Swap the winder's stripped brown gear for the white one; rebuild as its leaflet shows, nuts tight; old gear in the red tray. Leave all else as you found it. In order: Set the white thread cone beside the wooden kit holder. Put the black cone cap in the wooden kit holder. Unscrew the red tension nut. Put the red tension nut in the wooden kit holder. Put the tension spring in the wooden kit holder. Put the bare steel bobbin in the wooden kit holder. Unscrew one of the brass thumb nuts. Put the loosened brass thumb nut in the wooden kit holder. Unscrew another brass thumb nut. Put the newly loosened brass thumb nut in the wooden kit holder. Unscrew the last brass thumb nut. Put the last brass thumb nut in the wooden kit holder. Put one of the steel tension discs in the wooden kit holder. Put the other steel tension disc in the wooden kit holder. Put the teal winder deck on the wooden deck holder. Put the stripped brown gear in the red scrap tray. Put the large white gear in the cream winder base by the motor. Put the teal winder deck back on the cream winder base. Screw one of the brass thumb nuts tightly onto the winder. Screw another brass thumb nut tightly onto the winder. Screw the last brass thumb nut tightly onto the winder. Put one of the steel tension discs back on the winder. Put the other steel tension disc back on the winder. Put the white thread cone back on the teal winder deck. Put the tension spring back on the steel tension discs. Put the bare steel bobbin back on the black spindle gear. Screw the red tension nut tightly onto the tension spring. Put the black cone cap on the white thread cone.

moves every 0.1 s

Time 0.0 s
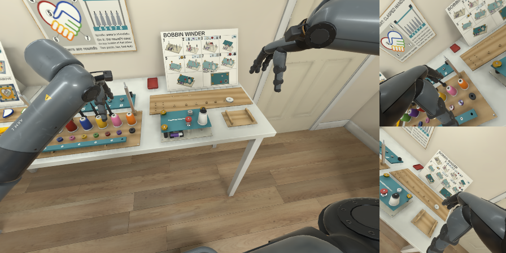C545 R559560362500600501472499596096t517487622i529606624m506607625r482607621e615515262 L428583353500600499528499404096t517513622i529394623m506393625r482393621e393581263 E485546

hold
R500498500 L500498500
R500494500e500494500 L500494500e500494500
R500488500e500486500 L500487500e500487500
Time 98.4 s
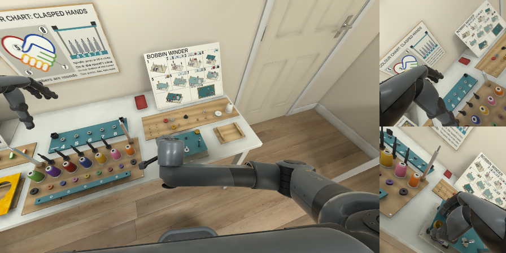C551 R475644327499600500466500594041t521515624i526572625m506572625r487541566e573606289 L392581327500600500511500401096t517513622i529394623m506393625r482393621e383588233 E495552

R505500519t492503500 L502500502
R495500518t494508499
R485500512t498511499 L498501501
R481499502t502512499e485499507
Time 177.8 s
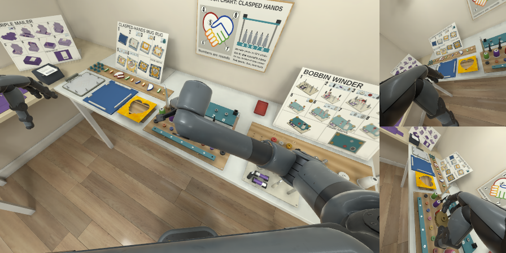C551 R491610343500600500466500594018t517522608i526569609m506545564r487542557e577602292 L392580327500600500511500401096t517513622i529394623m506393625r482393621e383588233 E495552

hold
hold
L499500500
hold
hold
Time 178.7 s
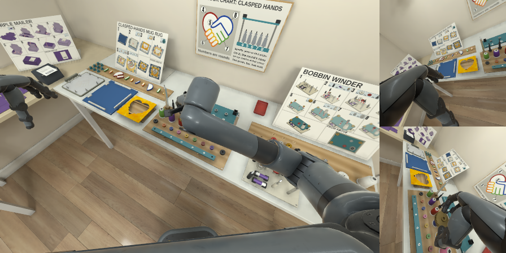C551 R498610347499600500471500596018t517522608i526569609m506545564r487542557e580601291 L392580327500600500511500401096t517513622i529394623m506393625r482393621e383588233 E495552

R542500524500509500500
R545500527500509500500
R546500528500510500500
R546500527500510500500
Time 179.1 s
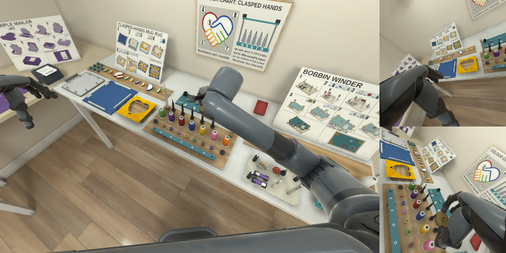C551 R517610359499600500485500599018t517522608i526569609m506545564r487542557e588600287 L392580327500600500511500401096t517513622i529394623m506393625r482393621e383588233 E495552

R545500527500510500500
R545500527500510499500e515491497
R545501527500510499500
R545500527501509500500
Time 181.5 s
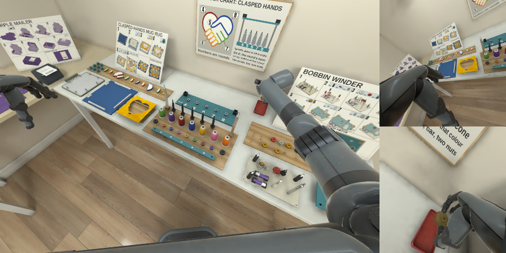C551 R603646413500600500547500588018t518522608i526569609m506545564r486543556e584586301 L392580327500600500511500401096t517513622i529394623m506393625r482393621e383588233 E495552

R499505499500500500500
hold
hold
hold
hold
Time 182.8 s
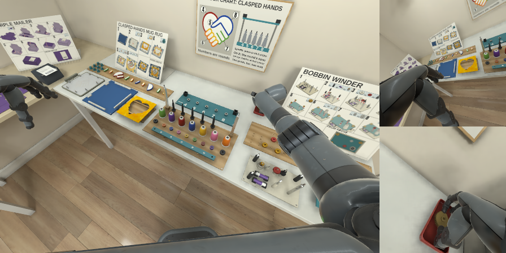C551 R603662411500600500546500589018t518522608i526569609m506545564r486543556e575586305 L392580327500600500511500401096t517513622i529394623m506393625r482393621e383588233 E495552

hold
hold
Rt500504499i500494498
Rt500501499i500498499
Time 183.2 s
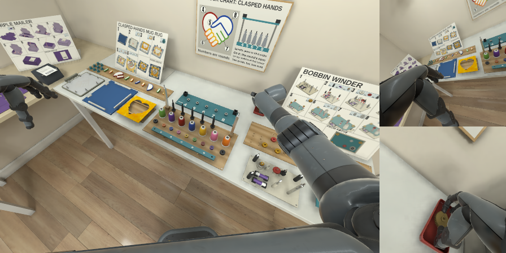C551 R603662411500600500546500589018t518522608i526569609m506545564r486543556e574586305 L392580327500600500511500401096t517513622i529394623m506393625r482393621e383588233 E495552

Rt500499500i500501500
Rt500498500i500501500
Rt500498500i500502500
Rt500497500i500502500
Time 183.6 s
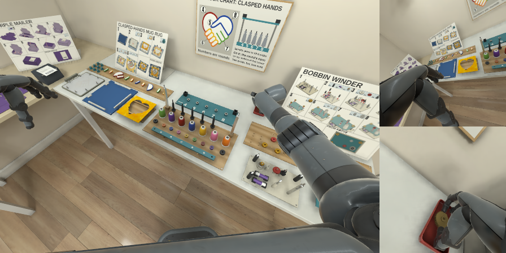C551 R603662411500600500546500589021t517520608i526571609m506545564r486543556e574586306 L392580327500600500511500401096t517513622i529394623m506393625r482393621e383588233 E495552

Rt500496500i500503500
Ri500503500
hold
Rt501496500i501504500
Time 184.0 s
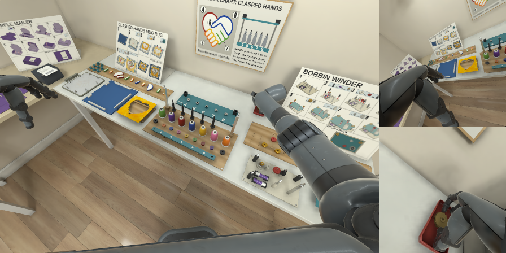C551 R603661411500600500546500589023t517518608i526572609m506545564r486543556e574586306 L392580327500600500511500401096t517513622i529394623m506393625r482393621e383588233 E495552

R500499500
R500488500
R500475500
R501459500t499500500i500499500m500499511r500497511
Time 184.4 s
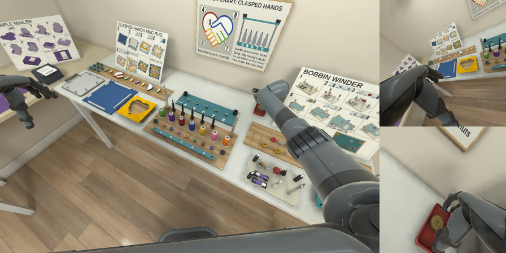C551 R603656411500600500546500589028t518515608i527575609m506545564r486543556e580588302 L392580327500600499511499401096t517513622i529394623m506393625r482393621e383588233 E495552

R500449500t499504499i500496499m500499510r500497510e528495488
R500445500t499502500i500499500m500500509r500498508
R500445500t500502500i500498500m500500503
R500444500t500501500i500501500
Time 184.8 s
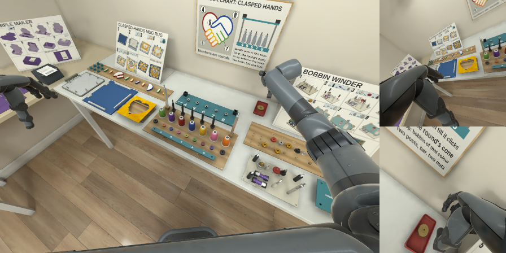C551 R603630411500600501546500589024t517518608i526573609m506544575r487540566e590585298 L392580327500600500511500401096t517513622i529394623m506393625r482393621e383588233 E495552

R500444500i500501500
R500444501
R499445500
R492449496500499500500
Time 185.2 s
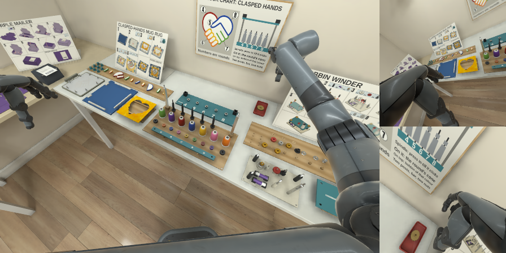C551 R603606411500600501545500589024t518519607i526574609m506544575r487540566e594578300 L392580327500600500511500401096t517513622i529394623m506393625r482393621e383588233 E495552

R484456491500497500500
R470476483499494500500e510501491
R458495475499491500500
R453506472499489501500
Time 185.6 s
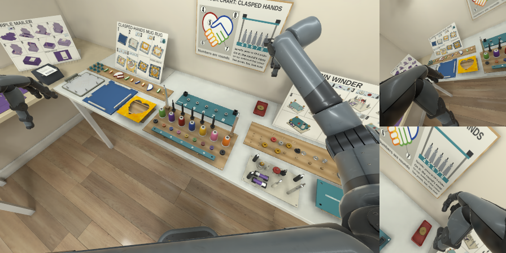C551 R589597402500600501536499593024t517519607i526574609m506544575r487540566e598579297 L392580327500600499511499401096t517513622i529394623m506393625r482393621e383588233 E495552

R453508472499490501500
R452508472499490501500
R451508472499490501500
R451508472499490500500
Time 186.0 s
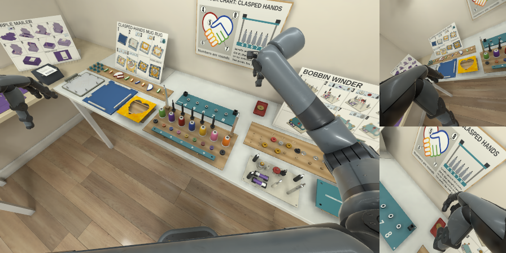C551 R568600389500600501522499598024t517519607i526574609m506544575r487540566e599587290 L392580327500600499511499401096t517513622i529394623m506393625r482393621e383588233 E495552

R452508472499490500500
R452508473499490501500
R452508473500490501500e495510495
R452507472500490501500
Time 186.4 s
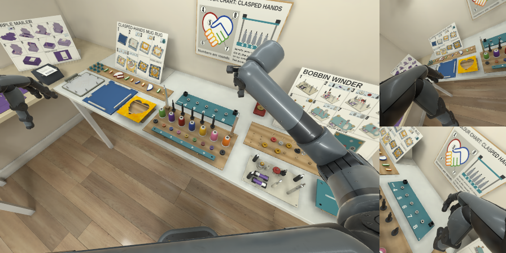C551 R547603377500600501507499600024t517519607i526574609m506544575r487540566e597593287 L392580327500600499511500401096t517513622i529394623m506393625r482393621e383588233 E495552

R452507471499490500500
R453507472499490500500
R452507473499490501500
R453506473500490501500
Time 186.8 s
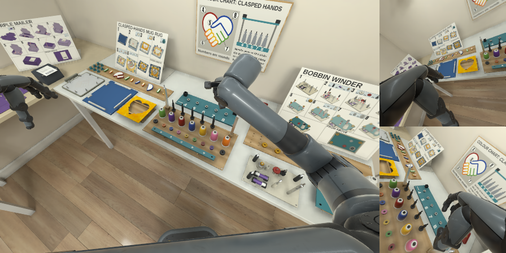C551 R526606364499600500492500600024t517519607i526574609m506544575r487540566e593597287 L392580327500600500511500401096t517513622i529394623m506393625r482393621e383588233 E495552

R453506472500490500500
R453506472500490500500
R453506472499490500500e484505507
R454507472499490500500e482504508
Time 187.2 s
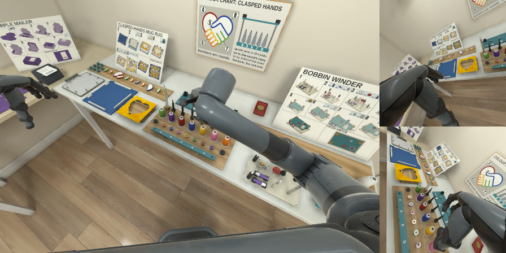C551 R506609352500600500477500597024t517519607i526574609m506544575r487540566e585600289 L392580327500600500511500401096t517513622i529394623m506393625r482393621e383588233 E495552

R455506474500491501500e480505507
R462505478500492501500
R472503483500494500500
R485502491500497500500
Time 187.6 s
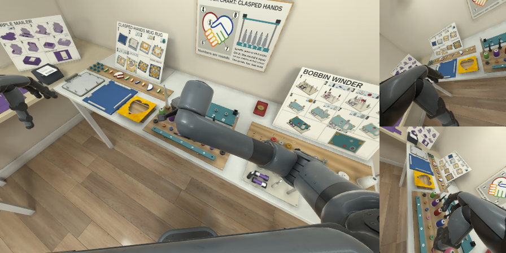C551 R491610343500600501467499594024t517519607i526574609m506544575r487540566e578602292 L392580327500600500511500401096t517513622i529394623m506393625r482393621e383588233 E495552

hold
R500500500
hold
hold
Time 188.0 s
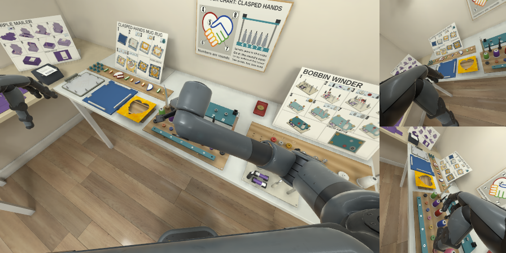C551 R491611342500600500466500594024t517519607i526574609m506544575r487540566e577602292 L391580327500600500511500401096t517513622i529394623m506393625r482393621e383588233 E495552

B500500494
B500500485
B500500472
R502500500 L502500501 B500500461
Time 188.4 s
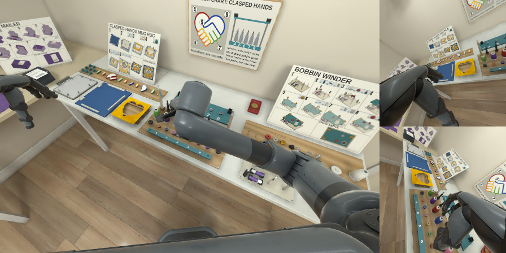C551 R491610343500600500466500594024t517519607i526574609m506544575r487540566e576602293 L392580327500600500511500401096t517513622i529394623m506393625r482393621e383588231 E495552

B500500451
R502500500 L502499501 B500500444
B500500437
R501500500 B500500431
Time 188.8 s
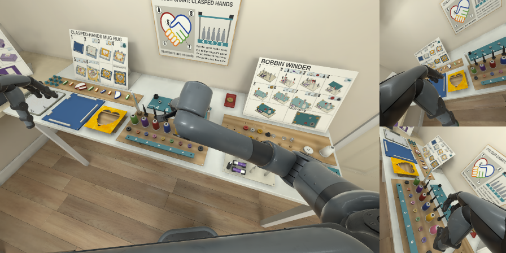C551 R491610342500600500466500594024t517519607i526574609m506544575r487540566e575602294 L392580328500600500511500401096t517513622i529394623m506393625r482393621e383588230 E495552

L501500500 B500500426
B500500423
B500500422
B500500422
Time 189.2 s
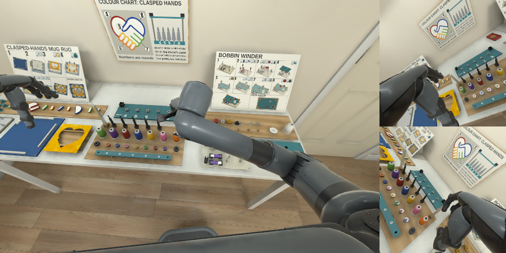C551 R491611342500600500466500594024t517519607i526574609m506544575r487540566e575602294 L392580328500600499511499401096t517513622i529394623m506393625r482393621e383588230 E495552

B500500424
B500500427
B500500432
B500500439
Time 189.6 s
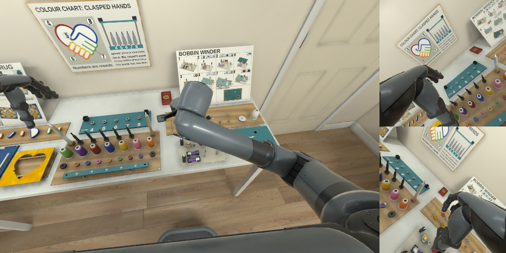C551 R491611342500600500466500594024t517519607i526574609m506544575r487540566e575602293 L392580328500600499511499401096t517513622i529394623m506393625r482393621e382588230 E495552

B500500447
B500500456
R499500499 L499500499 B500500465
B500500476
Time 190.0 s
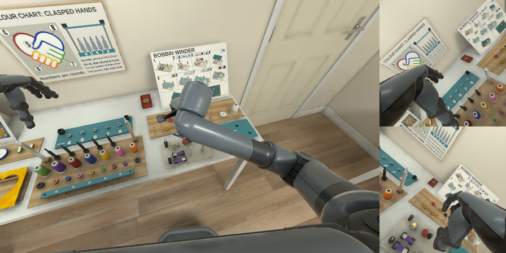C551 R491611342500600500466500594024t517519607i526574609m506544575r487540566e577602291 L392580328500600499511499401096t517513622i529394623m506393625r482393621e383588233 E495552

L499500499 B500500487
R498500500 L498500499
hold
L499500499
